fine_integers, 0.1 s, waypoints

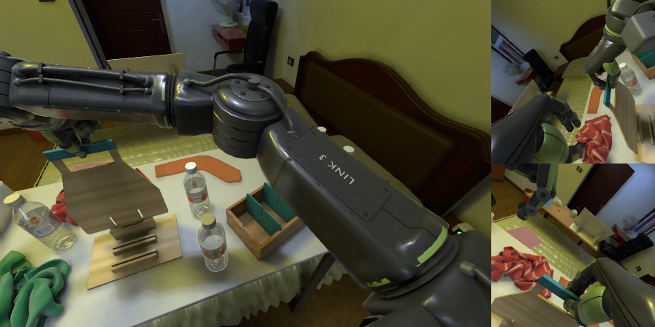R 550 186 1149, 12 2 -99, 99 2 12, 1, tips 15 38 124, 22 54 125, 6 54 125, -9 40 59, -21 40 54. L 563 342 1218, 9 -9 -99, -62 78 -13, 23, tips 15 -28 124, 24 -65 126, 6 -66 126, -10 -41 66, -22 -39 59. Base. Camera 103 -24 1434, 69 -25 -68, -34 -94 0
54981,18592,114916,21470,21881,1441,57,1517,3842,12363,2234,5398,12533,575,5399,12519,-936,4005,5949,-2076,3985,5412,56280,34243,121827,-10166,29140,-1803,2285,1494,-2801,12405,2398,-6547,12558,649,-6626,12552,-974,-4070,6567,-2163,-3886,5945,0,0,0

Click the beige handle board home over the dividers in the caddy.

52079,16452,119916,21501,21853,1428,0,2107,7659,10070,1885,3293,11457,466,3457,11291,-1038,4098,5705,-2096,4052,5256,56282,34275,121827,-10165,29143,-1806,2389,1500,-2702,12443,2399,-6641,12556,642,-6640,12504,-977,-4077,6548,-2143,-3878,5941,0,2,2
